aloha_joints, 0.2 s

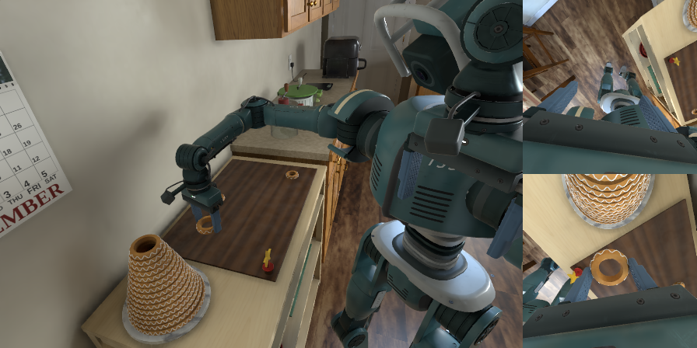R joints 87 61 -89 100 -91 89 12, 461 -320 188, -1 0 -100, 45 -89 -1, 64. L joints 152 45 -99 120 -35 99 -104, 245 154 470, 0 0 -100, 0 -100 0, 110. Torso joints 497. Base. Camera 552 310 715, -33 -78 -53, -90 43 -7
[2.651, 0.793, -1.729, 2.100, -0.610, 1.728, -1.814, 1.00, 1.514, 1.068, -1.545, 1.741, -1.595, 1.560, 0.210, 0.58, 0.497, 0.000, 0.000, 0.000]

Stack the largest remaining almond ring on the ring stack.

[2.650, 0.794, -1.729, 2.100, -0.610, 1.728, -1.814, 1.00, 1.568, 0.942, -1.512, 1.567, -1.565, 1.636, 0.155, 0.55, 0.497, 0.000, 0.000, 0.000]
